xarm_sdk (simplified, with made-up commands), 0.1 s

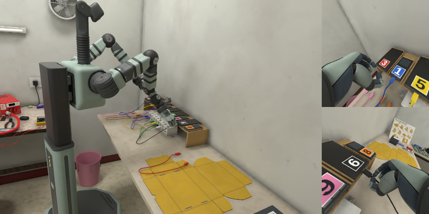R 483 -309 104, 45 -12 -89, -25 -97 0, 0, tips 15 31 90, 16 47 92, 6 37 62, -8 34 56. L 593 135 202, 41 -29 -87, -58 -82 0, 11, tips 14 -23 90, 15 -56 92, 5 -36 62, -8 -34 55. Base. Camera -411 -1117 647, 65 68 -33, 74 -67 8
right.set_servo_cartesian([482.6, -309.3, 103.9, 179.8, -27.6, -14.5])
right.set_gripper_position(0)
right.move_thumb(14.9, 31.1, 90.4)
right.move_index(15.8, 47.0, 91.7)
right.move_middle(5.6, 36.8, 62.5)
right.move_ring(-8.3, 33.9, 55.5)
left.set_servo_cartesian([592.9, 135.3, 201.6, -179.9, -29.8, -35.3])
left.set_gripper_position(116)
left.move_thumb(14.4, -22.8, 90.2)
left.move_index(14.8, -56.2, 91.6)
left.move_middle(5.3, -36.4, 62.3)
left.move_ring(-8.2, -33.8, 55.1)
base.move(0.0, 0.0, 0.0)

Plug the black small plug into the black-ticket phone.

right.set_servo_cartesian([484.7, -309.8, 104.2, 179.8, -27.6, -14.5])
right.set_gripper_position(5)
right.move_thumb(14.8, 31.1, 90.6)
right.move_index(15.8, 47.4, 92.1)
right.move_middle(5.6, 36.9, 63.0)
right.move_ring(-8.3, 34.1, 55.9)
left.set_servo_cartesian([592.9, 135.3, 201.5, -179.9, -29.7, -35.2])
left.set_gripper_position(115)
left.move_thumb(14.4, -22.6, 90.2)
left.move_middle(5.3, -36.6, 62.5)
left.move_ring(-8.3, -33.8, 55.2)
